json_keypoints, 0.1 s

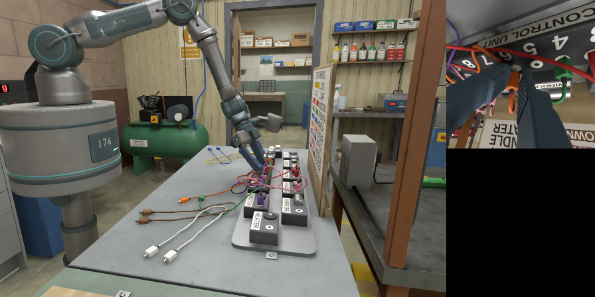R 670 159 931, 50 -29 -81, 59 80 8, 16. Base. Camera 735 -749 1237, -22 94 -25, 97 22 -2
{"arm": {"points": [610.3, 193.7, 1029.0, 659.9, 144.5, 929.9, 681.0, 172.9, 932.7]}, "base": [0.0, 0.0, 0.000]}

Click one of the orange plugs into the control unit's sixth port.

{"arm": {"points": [609.6, 192.5, 1019.1, 663.8, 149.7, 920.4, 675.6, 165.7, 922.0]}, "base": [0.2, 0.0, 0.000]}
